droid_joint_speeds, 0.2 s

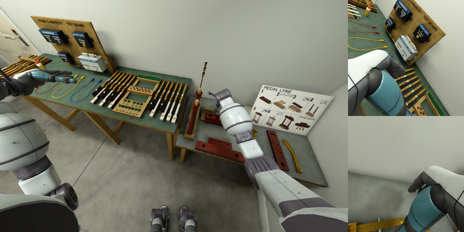R joints 42 21 -19 78 -7 -75 59, 809 -363 55, 4 -3 -100, 72 -69 5, 74, tips 24 -5 154, 23 125 154, 9 53 92. L joints 25 28 39 119 54 -85 66, 614 515 452, 58 -70 -42, -67 -70 24, 119, tips 21 13 152, 30 -130 154, 6 -130 154. Torso joints 524. Base. Camera 156 3 789, 59 2 -81, 3 -100 0

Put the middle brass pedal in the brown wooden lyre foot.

[0.00, 0.00, 0.00, 0.00, 0.00, 0.00, 0.00, 0.31, -0.002, -0.006, -0.001, 0.000, 0.000, 0.000, 0.000, 0.000, 0.000, 0.00, 0.00, 0.00, 0.00, 0.00, 0.00, 0.00, 0.00, 0.000, 0.000, 0.000, 0.000, 0.000, 0.000, 0.000, 0.000, 0.000, 0.000, 0.000, 0.000, 0.00]
